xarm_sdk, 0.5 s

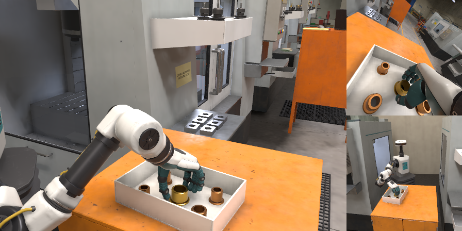R 511 -415 35, 5 7 -100, 94 34 7, 48, tips 15 16 125, 21 78 125, 4 79 125, -12 78 122, -27 80 110. Camera 288 -1018 452, 31 89 -34, 95 -33 1
arm.set_servo_cartesian([510.9, -415.1, 34.7, 176.1, -2.8, 110.2])
arm.set_gripper_position(423)
arm.move_thumb(15.0, 15.8, 124.5)
arm.move_index(20.7, 77.8, 125.5)
arm.move_middle(4.1, 79.4, 125.3)
arm.move_ring(-12.3, 78.3, 121.8)
arm.move_little(-27.5, 80.1, 109.7)

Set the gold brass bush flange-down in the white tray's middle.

arm.set_servo_cartesian([509.3, -415.4, 83.9, 176.1, -2.8, 110.2])
arm.set_gripper_position(479)
arm.move_thumb(15.1, 11.4, 124.4)
arm.move_index(20.7, 82.7, 125.4)
arm.move_middle(3.8, 82.9, 125.3)
arm.move_ring(-12.4, 82.9, 121.8)
arm.move_little(-27.6, 84.9, 108.9)
